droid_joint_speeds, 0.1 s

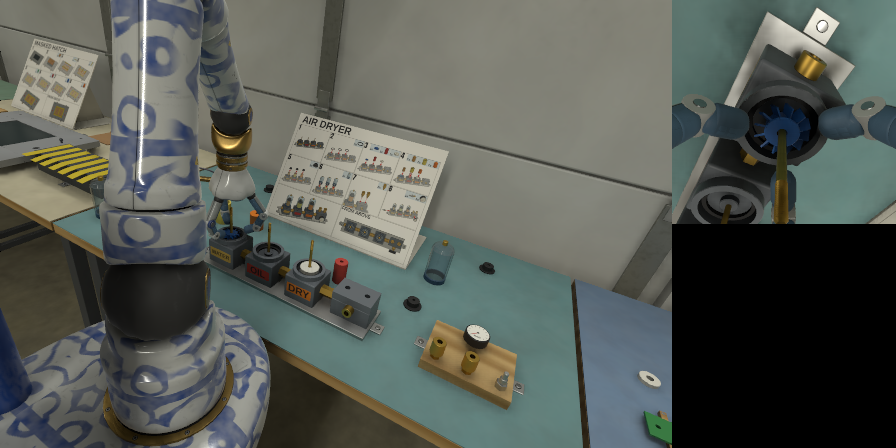R joints -39 13 -10 123 4 44 26, 377 181 79, 0 0 -100, 100 0 0, 48, tips 0 -32 133, 28 16 133, -28 16 133. Torso joints 508. Base. Camera -152 -301 510, 80 36 -48, 47 -87 13

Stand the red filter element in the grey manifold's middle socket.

[-0.02, -0.27, -0.01, -0.14, -0.08, 0.40, 0.07, 0.66, 0.000, 0.000, 0.000, 0.000, 0.000, 0.000, 0.000, 0.000, 0.000, 0.000, 0.000, 0.000, 0.00]
